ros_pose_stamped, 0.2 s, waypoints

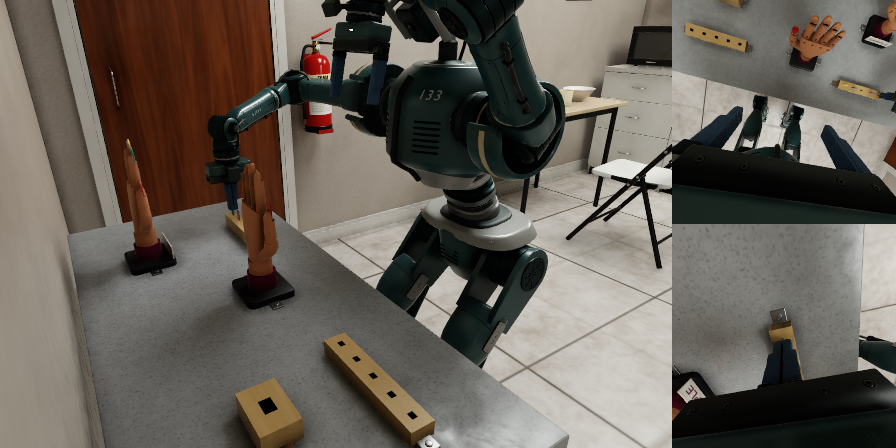R 397 -398 59, 1 1 -100, -100 -1 -1, 1. L 270 19 384, 19 1 -98, 5 -100 0, 109. Base. Camera 740 773 510, -45 -80 -40, -87 50 -3
right_pose: {position: {x: 0.3974, y: -0.3980, z: 0.0589}, orientation: {x: -0.712, y: 0.702, z: 0.002, w: 0.007}}
right_gripper: {position: 0.0012}
left_pose: {position: {x: 0.2697, y: 0.0190, z: 0.3838}, orientation: {x: -0.995, y: -0.025, z: -0.096, w: 0.004}}
left_gripper: {position: 0.1095}
base: {forward: 0.0000, left: 0.0000, turn_left: 0.000}

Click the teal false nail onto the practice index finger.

right_pose: {position: {x: 0.3974, y: -0.3980, z: 0.0599}, orientation: {x: -0.712, y: 0.702, z: 0.002, w: 0.007}}
right_gripper: {position: 0.0002}
left_pose: {position: {x: 0.2699, y: 0.0190, z: 0.3838}, orientation: {x: -0.995, y: -0.025, z: -0.096, w: 0.004}}
base: {forward: 0.0000, left: 0.0001, turn_left: 0.000}
